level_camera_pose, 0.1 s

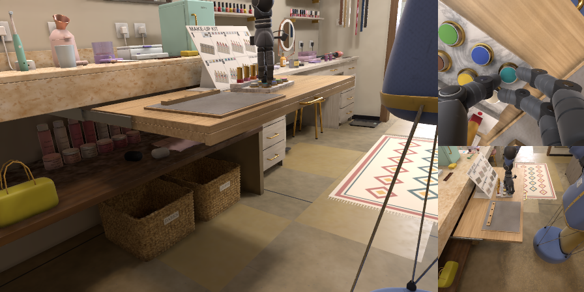R 163 121 1157, 1 100 3, -4 3 -100, 8, tips 0 -27 178, 15 16 177, -15 -9 162. Base. Camera 987, -2 31 95, 100 7 0
R541530539501600503496503400008t500500500i500500500m500500500 B500500500

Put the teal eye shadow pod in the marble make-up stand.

R541530539501600503496503400006t500501500i500501501m500500499
